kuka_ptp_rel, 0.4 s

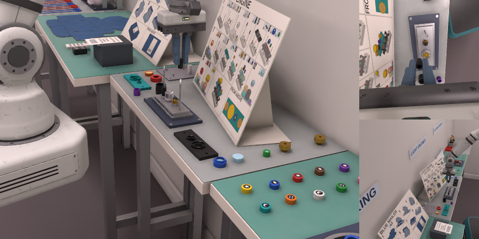R joints -1 16 121 0 42 -74, 486 10 145, 1 0 -100, -97 25 -1, 12. Torso joints 471. Base. Camera -191 -827 481, 57 70 -42, 78 -62 2

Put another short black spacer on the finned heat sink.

PTP_REL {A1 5.15, A2 -2.55, A3 4.93, A4 0.02, A5 -2.41, A6 -5.16}
GRIP(9.7)
